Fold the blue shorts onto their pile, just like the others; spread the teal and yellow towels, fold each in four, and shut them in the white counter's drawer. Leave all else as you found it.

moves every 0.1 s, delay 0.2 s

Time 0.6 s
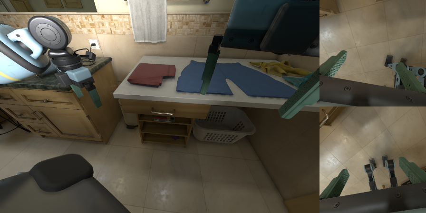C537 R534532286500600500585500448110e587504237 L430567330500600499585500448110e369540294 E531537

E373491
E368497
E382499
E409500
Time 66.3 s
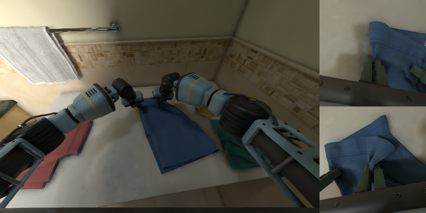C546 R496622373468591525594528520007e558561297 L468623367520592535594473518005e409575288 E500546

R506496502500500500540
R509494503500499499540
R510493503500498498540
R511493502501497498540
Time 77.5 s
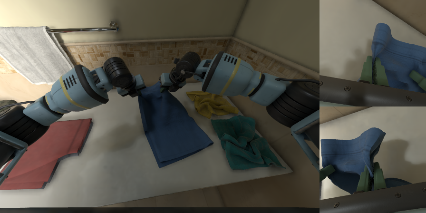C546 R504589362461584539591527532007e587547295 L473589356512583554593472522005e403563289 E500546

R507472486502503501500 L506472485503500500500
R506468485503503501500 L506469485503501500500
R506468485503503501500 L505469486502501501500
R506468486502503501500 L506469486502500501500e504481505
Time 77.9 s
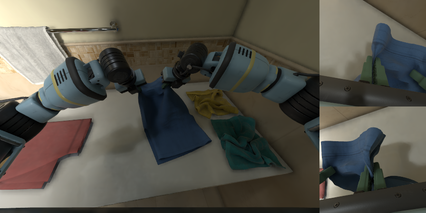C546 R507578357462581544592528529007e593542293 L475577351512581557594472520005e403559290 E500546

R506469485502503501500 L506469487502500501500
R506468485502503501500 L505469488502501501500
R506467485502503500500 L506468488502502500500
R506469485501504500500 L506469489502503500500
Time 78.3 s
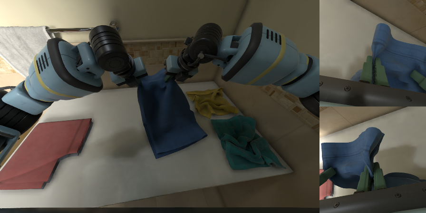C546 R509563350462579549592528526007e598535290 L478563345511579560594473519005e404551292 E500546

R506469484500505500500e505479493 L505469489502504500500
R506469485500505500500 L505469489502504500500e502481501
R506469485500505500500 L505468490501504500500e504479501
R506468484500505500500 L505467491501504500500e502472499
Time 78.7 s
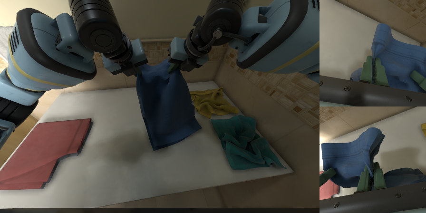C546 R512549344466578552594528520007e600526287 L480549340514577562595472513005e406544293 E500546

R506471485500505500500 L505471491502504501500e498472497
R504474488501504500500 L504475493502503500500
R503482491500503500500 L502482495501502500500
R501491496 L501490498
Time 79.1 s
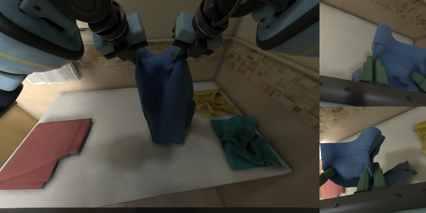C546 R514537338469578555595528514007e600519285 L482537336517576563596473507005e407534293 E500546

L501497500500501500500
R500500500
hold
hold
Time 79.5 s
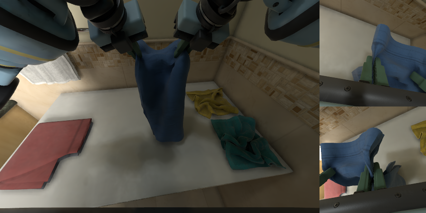C546 R515535337470578555595528512007e600518284 L482534336518576563596473505005e407532292 E500546

R500499500 L499499500
R500494499e499501502 L500494499e504501501
R500485499501500500500e497497503 L500486499e508499502
R500477499e497489500 L500478499501500500500e508493500
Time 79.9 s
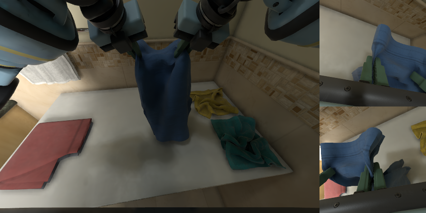C546 R515535337470578555595528512007e600519285 L482534336518576563596473505005e408533293 E500546

R500473498e496483499 L500473499e509487499
R500468498501500500500e495479498 L500469498e510483498
R500470499e496478496 L500471498e508482497
R500479499e498481495 L500479499501500500500e505485496
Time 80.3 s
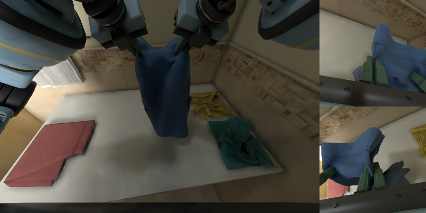C546 R515532340470577557595528513007e598522289 L482532339518575563596472505005e412538297 E500546

R500482500e498483495 L499483500e504487495
R500479500e498481494 L500480500e505484494
R500479499e498480493 L500479500e506483493
R501483500e498482492 L500483500e506486492
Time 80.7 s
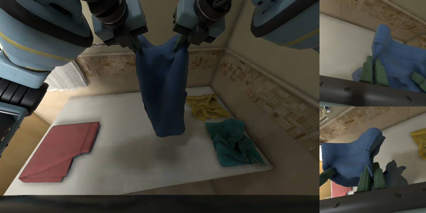C546 R515533345470577557595528513007e597524292 L482533344518574564596472505005e414541300 E500546

R500487501e498483491 L500488501499499500500e506489490
R500495502499500500500e498488492 L500496502e506495490
R500503503498500500500e498498497 L500504503498500501500e506504495
R500506503 Le504507499
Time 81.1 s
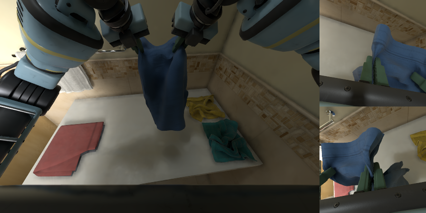C546 R515538354470577557595528513007e596527297 L482538353518575564596472505005e417547304 E500546

L500502501500500500500
hold
hold
hold
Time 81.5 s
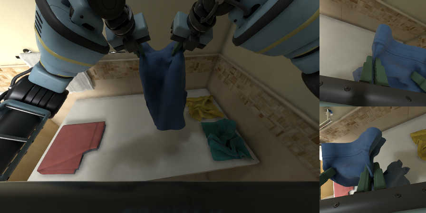C546 R515540356470578555595528513007e596529297 L482540355518576563596473506005e418550305 E500546

hold
hold
hold
hold
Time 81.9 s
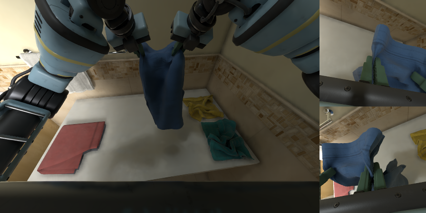C546 R515540355470578555595528513007e596529297 L482540355518576563596473506005e418550305 E500546

hold
hold
hold
hold
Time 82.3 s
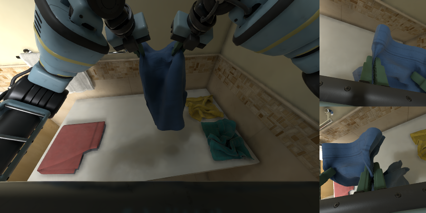C546 R515540355470578555595528513007e596529297 L482540355518576563596473506005e418550305 E500546

hold
hold
hold
hold
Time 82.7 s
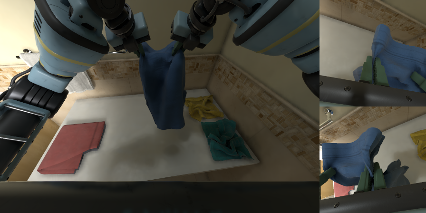C546 R515540355470578555595528513007e596529297 L482540355518576563596473506005e418550305 E500546

hold
hold
hold
hold
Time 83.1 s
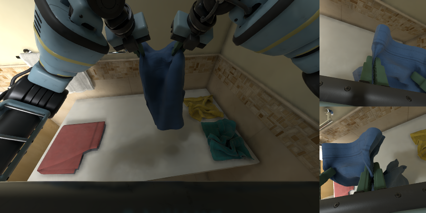C546 R515540355470577555595528513007e596529297 L482540355518576563596473506005e418550305 E500546

hold
hold
hold
hold
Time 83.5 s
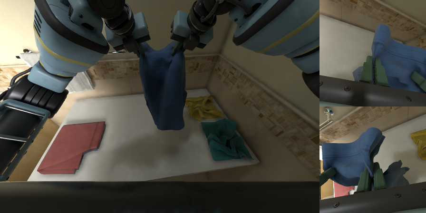C546 R515540355470577556595528513007e596529297 L482540355518576563596473505005e418550305 E500546

hold
hold
hold
hold
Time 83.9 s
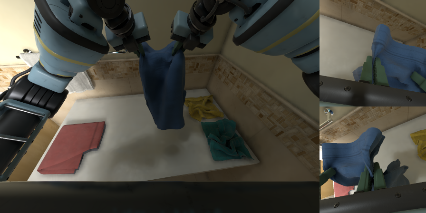C546 R515540355470577556595528513007e596529297 L482540355518576563596473505005e418550305 E500546

hold
hold
hold
hold
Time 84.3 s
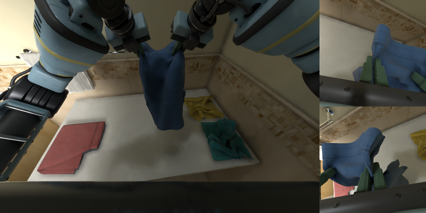C546 R515540355470577556595528513007e596529297 L482540355518576563596473505005e418550305 E500546

hold
hold
hold
hold
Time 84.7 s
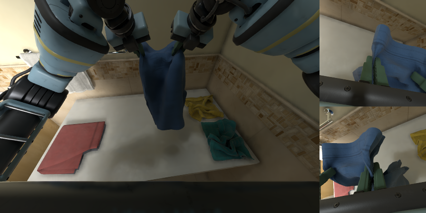C546 R515540355470577556595528513007e596529297 L482540355518576563596473505005e418550305 E500546

hold
hold
hold
hold
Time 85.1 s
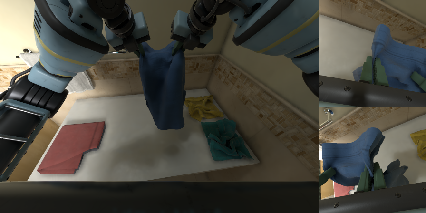C546 R515540355470577556595528513007e596529297 L482540355518576563596473505005e418550305 E500546

hold
hold
hold
hold
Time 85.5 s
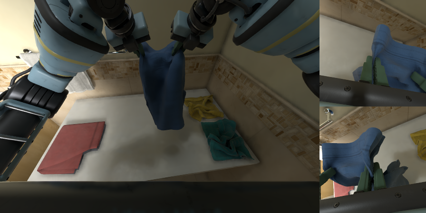C546 R515540355470577556595528513007e596529297 L482540355518576563596473505005e418550305 E500546

hold
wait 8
R503500497499503500500 L503500501500503500500
R506500495499506500500 L506500502499506500500e497495500
R510500492499509500500 L509500503499509500500e495492499
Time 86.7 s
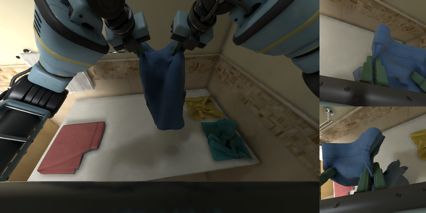C546 R515540355470578556595528512007e596529297 L482540355518576563596473505005e418550305 E500546

R512500489498511500500 L511500504500511500500e497495500
R512499488498512500500 L513500504500513500500
R511501489498513500500 L513501503499513500500
R510499490499513500500 L513499503499513500500
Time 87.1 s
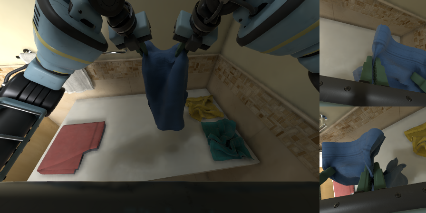C546 R519540351478579558596528498007e598527296 L487540356527576559596473491005e417548305 E500546

R509501490498512500500 L512501503499512500500
R508502489498512500500 L512501503500513500500
R507501489498512500500 L512501502500513500500
R506500490498512500500 L511501502499512500500
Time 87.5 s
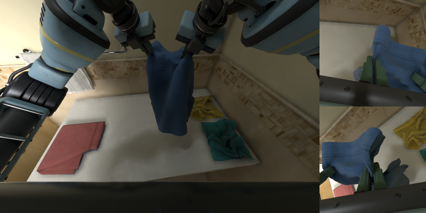C546 R523540347489580559594528479007e598525295 L492540357538577551592473473005e419548305 E500546

R505500490498512500500 L511501501499512500500
R503501489498512501500e496489498 L511501501500513500500
R502502489498512501500e497483495 L511502501500513500500
R501501489498512501500e497481494 L511501500500512500500
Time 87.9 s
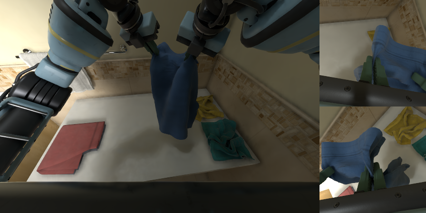C546 R526541342499581558588528462007e597521295 L498540358547578542585473456005e422548306 E500546

R501501488498512502500e495481494 L512501500500512500500
R500502488498512502500e495482494 L512502500499513501500
R500502488498512502500e495483494 L511502500499513501500
R499502489497511502500e493486496 L511502500500512500500
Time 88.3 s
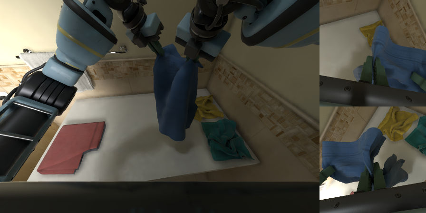C546 R526542337508583555579529446006e595513292 L503541358554578532575472440005e426548306 E500546

R498503489497511502500e492486496 L510504500500512500500
R497503489498512501500e491484495 L509503500500513501500
R496502490498512501500e489482494 L508502499500513501500
R496503491498512502500e489484495 L508503499500512500500
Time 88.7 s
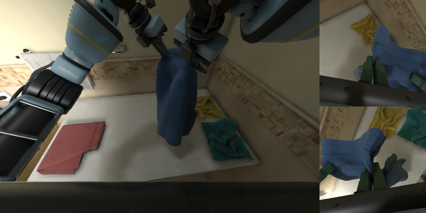C546 R526543332515585551567529432006e592507290 L507543358558579520563473427005e431546307 E500546

R495504492498512502500e489490498 L506505500499512500500
R495505495498512502500e488496502 L504505500499513501500
R493506496498511502500e488499504 L501506499500512501500
R489510497498507502500e488501505 L495510500500507500500
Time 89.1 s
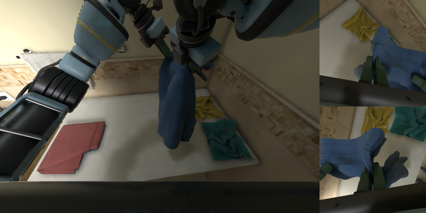C546 R524545329522587545553528420006e586502290 L510544358560579508547472416005e436545307 E500546

R484515498 L488515500500503501500
R478522499499501501500 L480522500500502501500
R473525499499501502500 L475526500500502501500
R472526499499501502500 L473527501
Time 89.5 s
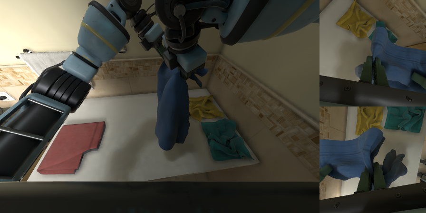C546 R518551328524588541545528415006e579504293 L507550358560580502539473412005e433549307 E500546

R473524500 L474525501499501500500
R474522500500500501500 L475522500
R475522500499500502500 L475521501500501501500
R475521501 L475521502
